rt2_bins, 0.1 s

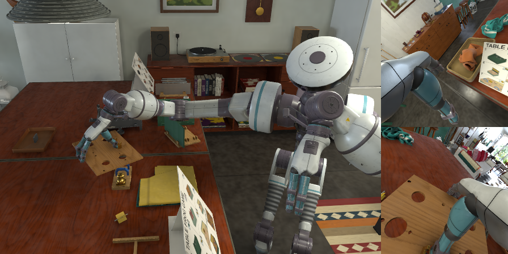R 501 -835 271, 0 1 -100, 88 -48 -1, 119, tips 21 -26 145, 30 138 149, 6 136 152. L 681 31 479, 0 0 -100, -100 0 0, 119, tips 22 14 152, 30 -130 154, 6 -130 154. Base. Camera 1475 44 1069, -81 -35 -47, -41 91 1

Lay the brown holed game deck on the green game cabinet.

0 128 128 128 128 128 128 0 128 128 128 128 128 128 128 128 128 128 128 128 128 128 128 0 128 128 128 128 128 128 128 128 128 128 128 128
